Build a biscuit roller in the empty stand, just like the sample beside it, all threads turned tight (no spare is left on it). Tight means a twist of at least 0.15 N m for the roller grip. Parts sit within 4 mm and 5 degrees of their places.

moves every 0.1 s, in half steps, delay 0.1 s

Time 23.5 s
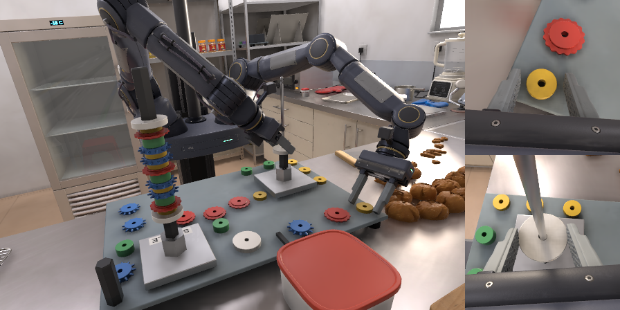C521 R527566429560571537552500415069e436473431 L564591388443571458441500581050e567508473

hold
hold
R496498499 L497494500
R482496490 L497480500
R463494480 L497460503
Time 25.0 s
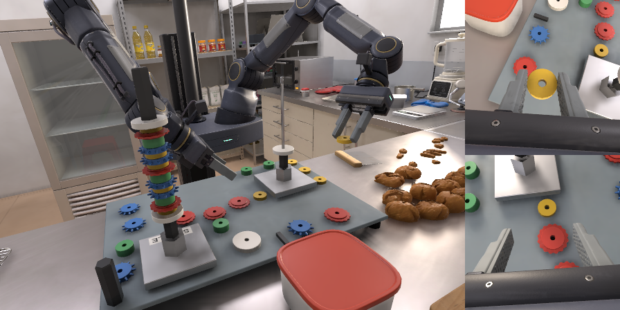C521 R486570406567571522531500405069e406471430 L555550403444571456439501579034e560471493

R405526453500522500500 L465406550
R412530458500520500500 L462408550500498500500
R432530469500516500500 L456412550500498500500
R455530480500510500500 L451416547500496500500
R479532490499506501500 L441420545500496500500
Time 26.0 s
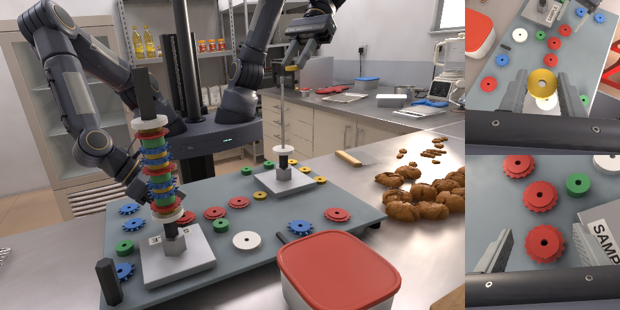C521 R461583393570571508511500401069e393479427 L530513426447571454434500575034e542448526

L480514508500500500500
L493504504
hold
hold
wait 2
R501498501 L503498503
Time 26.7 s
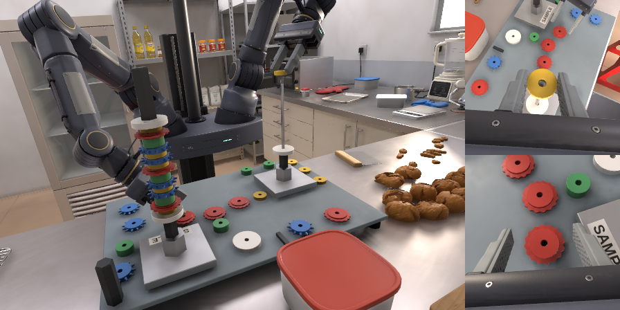C521 R461583393570571508511500401069e393479427 L525515427447571453434500575034e541447528

hold
hold
R500498503
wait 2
L499502501
hold
L499504501
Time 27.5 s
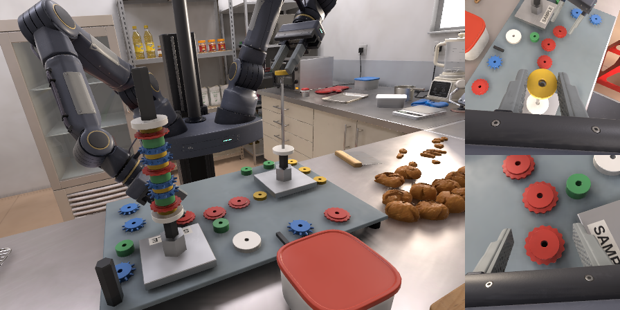C521 R461583393570571508511500401069e393479427 L525515427447571453434500575034e541447527

L500506503
L500508503
L500508503
L500508503
L500508503
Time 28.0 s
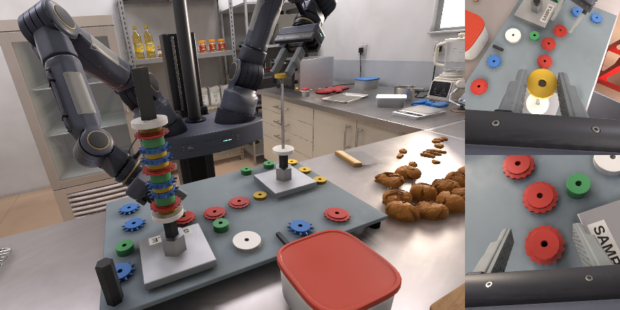C521 R461583393570571508511500401069e393479427 L525517427447571453434500575034e541448527

hold
hold
hold
R500502503 L499516501
R500508503 L499538501
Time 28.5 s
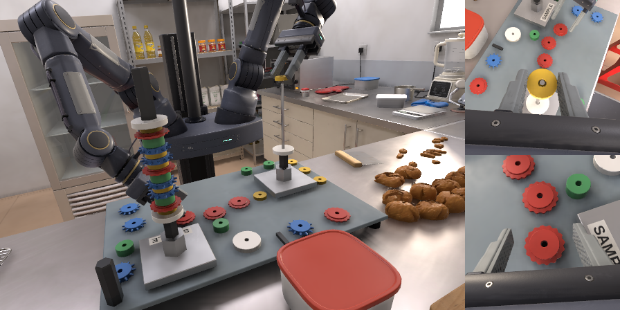C521 R461583393570571508511500401069e393479427 L525518427447571453434500575034e541448526

R500512503 L500562503
R500514500 L500574503
R500514500 L500584503
R499516501 L500584503e533522462
R500516503 L500586503
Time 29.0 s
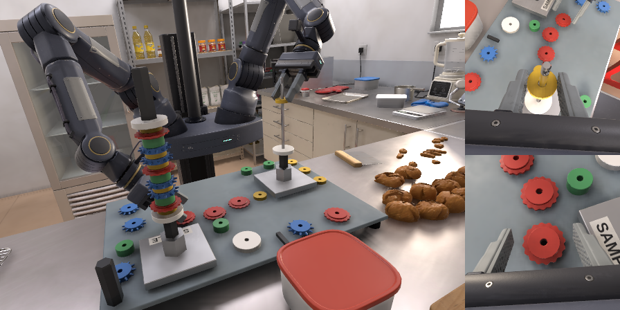C521 R461587393570571508511500401069e393482425 L525537427447571453434500575034e547451518

R500514503 L500584503
R501510501 L500582503
R499506501 L500578503
R500504503 L500566503
R500504503 L500544503
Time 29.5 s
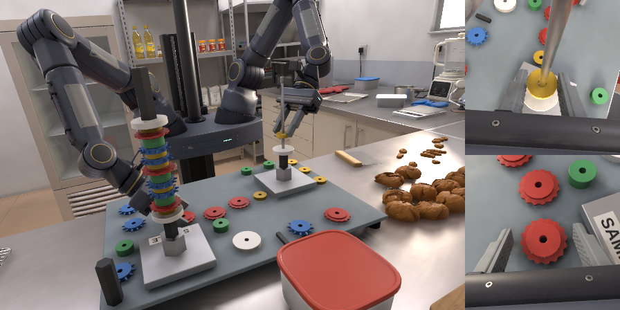C521 R461590393570571508511500401069e392484424 L525559428447571453434500575034e556460507

L500522503
hold
hold
R500498500499500499475 L499498501500500500514
hold
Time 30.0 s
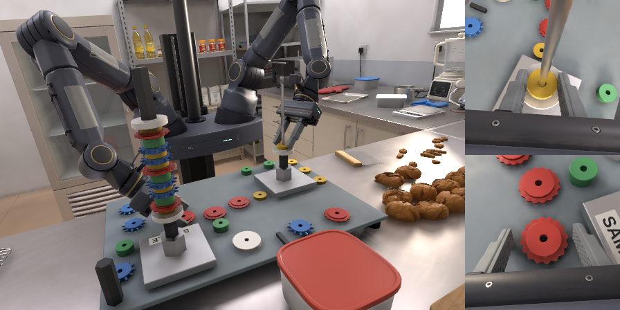C521 R461591393570571508511500401069e392485424 L525563428447571453434500575034e558462506

R499498501500500500500
hold
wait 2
R500496503 L503498503
R500480503 L514496514
R501460501 L530494530
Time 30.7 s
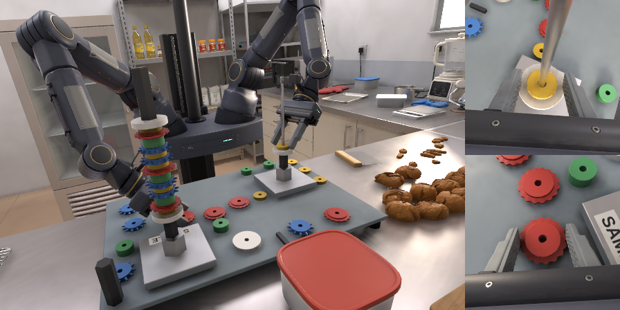C521 R461590393570571508511500401053e392483425 L525563428447571453434500575048e558461506

R507444507500498500500 L541494549
R517436511500496500500 L541496566500504500503
R533424518500494500500 L510506578500512500500
R545414525500492500500 L473520583500518500500
R552412533500490500500 L443534579500524500500
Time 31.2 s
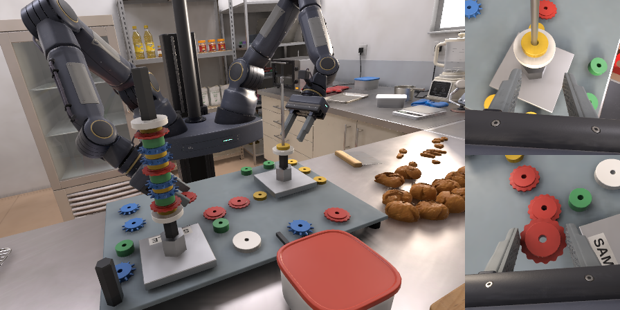C521 R466574396570571510514500401053e396471433 L531564443445571456438500578051e558459516

R555410532500490500500 L432544571500524500500
R559412534501490499500 L439558555500520500500
R559416534501490499500 L458566540500512500500
R561416535500488500500 L476560521
R561418538500488500500 L493544507
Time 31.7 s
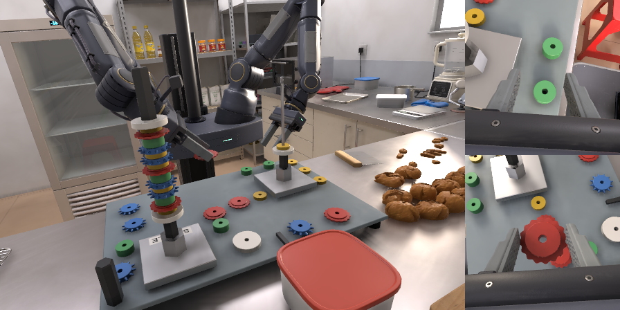C521 R481551404569571516523500403053e403459443 L518578458438570465451500587051e567468511

R564418538499488499500 L499524501
R562420540499488499500
R562420540501488499500 L499500501
R565422540501488499500
R566426541500488500500
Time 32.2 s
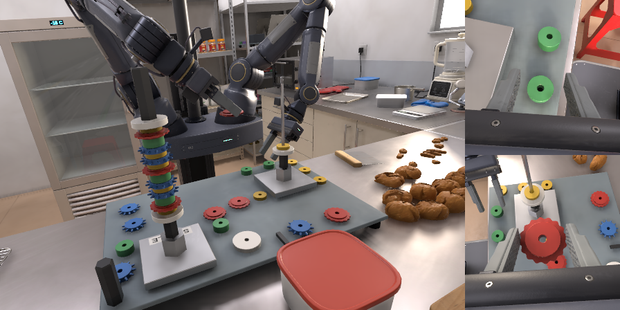C521 R498529414567571524534500406053e409454450 L517583458438570465451500587051e569471510

R568428542500486500500
R571432542500484500500
R571444540500482497500
R568468540500482497500
R564488535500484500500 L499498501
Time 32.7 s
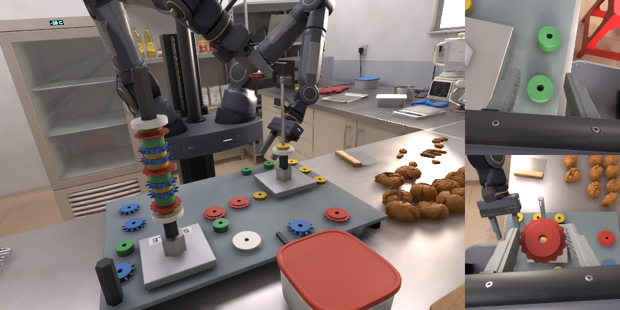C521 R517513425563571533547500412053e420454449 L518583458438570465451500587051e569471510

R548508525500490500500
R534518517
R516514510
hold
hold
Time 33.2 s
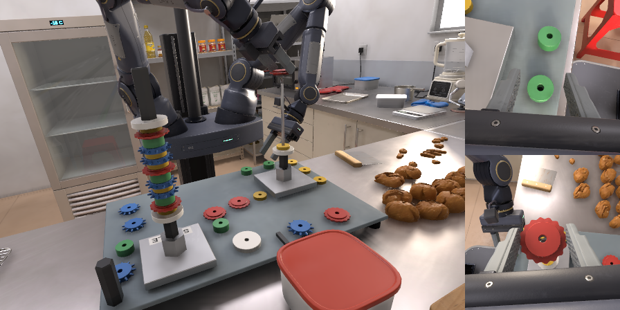C521 R527515429560571537552500415053e426456447 L518583458438570465451500587051e569471510

R497498500
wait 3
R496498501 L497498500
hold
L497500500
R497500500
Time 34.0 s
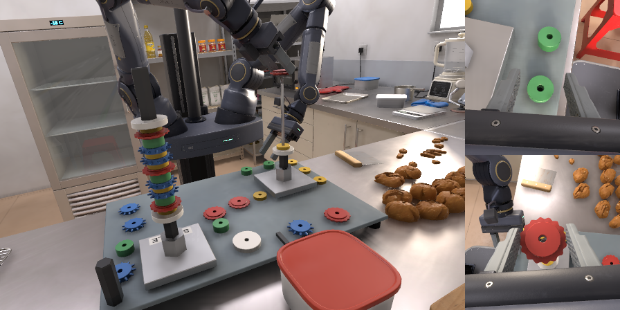C521 R527515429560571537552500415053e426456447 L517582458438570465451500587051e569471510

hold
hold
R500500503 L499498501
R500502503
R499504501
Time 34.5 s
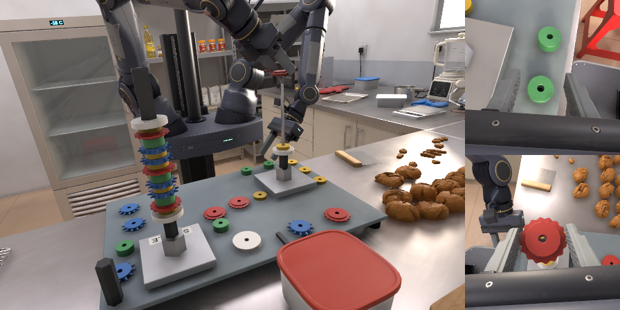C521 R528515429560571537552500415053e427456447 L517583458438570465451500587051e569471510

R496506501
R497506503
R497508503
R499508501
R497506500e499506490
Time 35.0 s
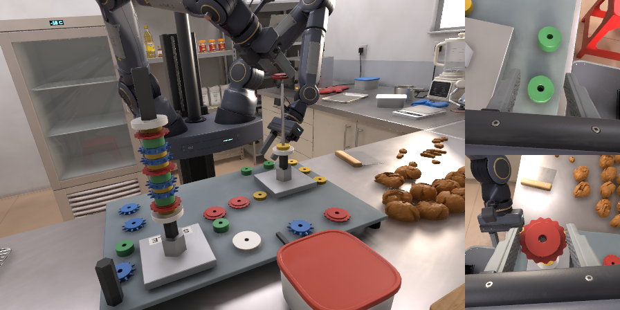C521 R527518429560571537552500415053e427457447 L517583458438570465451500587051e569471510

hold
hold
hold
R499516501 L499504501
R499534501 L497508500
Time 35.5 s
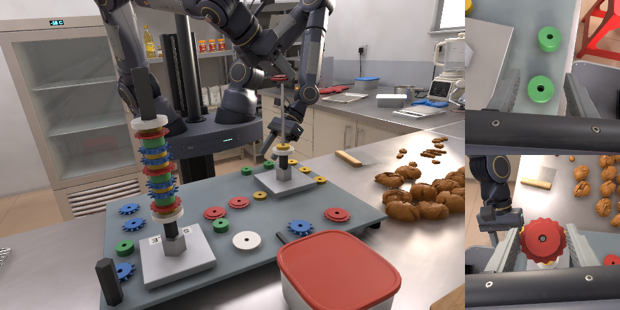C521 R527518429560571537552500415053e426457446 L517583458438570465451500587051e569471510

R497556503 L497512500
R497572503 L499514501
R499578501 L500514500
R497580500 L499514501
R497580500 L499516501
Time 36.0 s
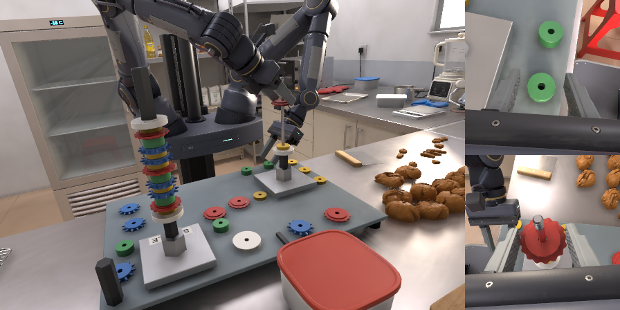C521 R528538429560571537552500415053e429463440 L517587458438570465451500587051e572475508

R497578503 L499514501
R497580503 L499512501
R497576503 L499508501
R497562500 L497506500
R499542501
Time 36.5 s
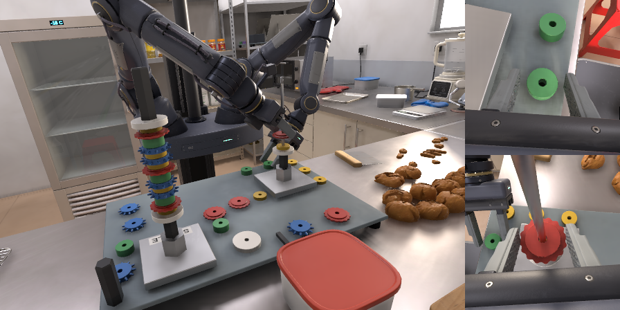C521 R527557429560571537552500415053e432470433 L518590458438570465451500587051e574478507

R497520500 L497500503
R497506503
hold
R499498501500500500514 L499500501500500500475
hold
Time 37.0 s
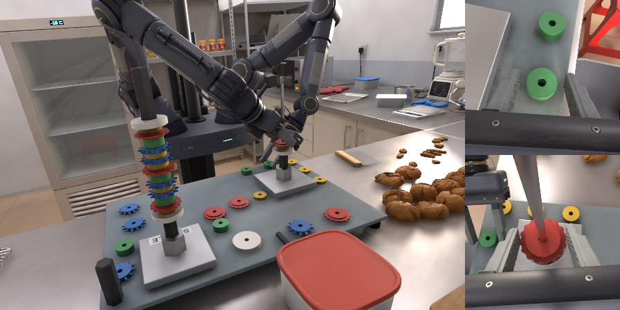C521 R527561429560571537552500415053e433473431 L517590458438570465451500587051e575479507

hold
hold
hold
hold
R494498500 L497494500
R480496492 L497480500
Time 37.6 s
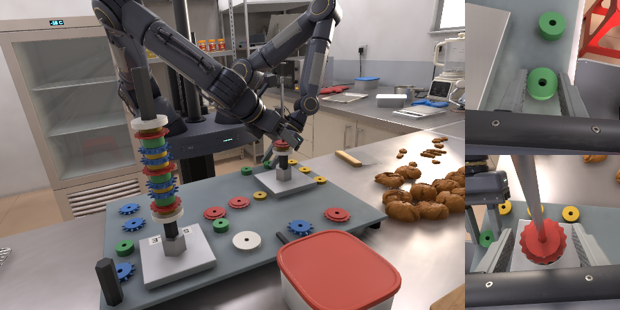C521 R527561429560571537552500415067e434473431 L517590458438570465451500587035e575479507

R462494479 L499462501
R435492466500504500500 L501438496
R412496458500508500500 L506418489
R398504455500518500500 L508404480
R395512458500524500500 L513400476500498500500
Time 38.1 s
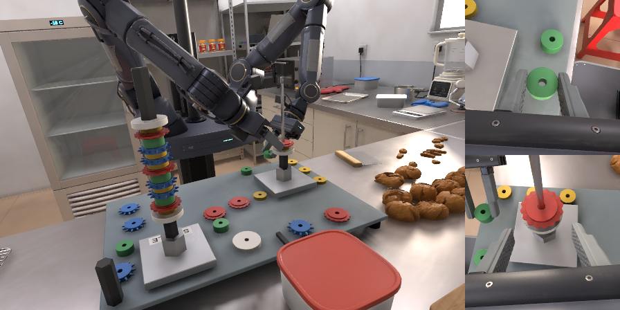C521 R513560421562571534549500413067e420470431 L519576456438571465451500587035e562463513

R395514458500528500500e417492507 L514398472500496500500
R395514458500528500500 L516398473500496500500
R395516458500528500500 L517398472500496500500
R395516458500528500500 L518396473500494500500
R398516458500528500500 L518396476499492501500
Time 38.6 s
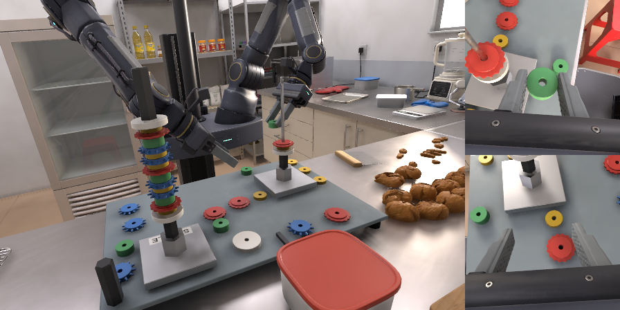C521 R488564411568570519527500404067e403468434 L523551449440571464449500586035e549452523

R395516458499528501500 L518396479499490501500
R398518460499526501500 L516398479500488500500
R397520459500526500500 L514398475500486500500
R394522459500524500500 L508404463499486501500
R397522462500520500500 L499420451499486501500
